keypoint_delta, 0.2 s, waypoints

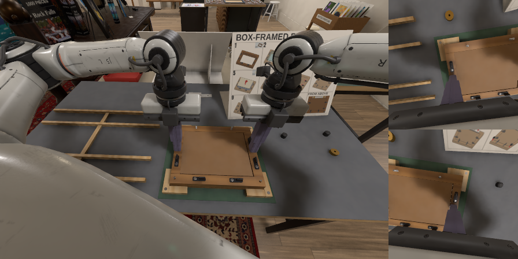R 179 362 234, 0 99 -10, 100 0 -4, 0. L -51 363 239, 0 99 -10, 100 0 -4, 0. Base. Camera 421, 0 77 64, 100 0 0

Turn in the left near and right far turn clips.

R503488520484500501516500500 L499489482516500500484500501 B500500500
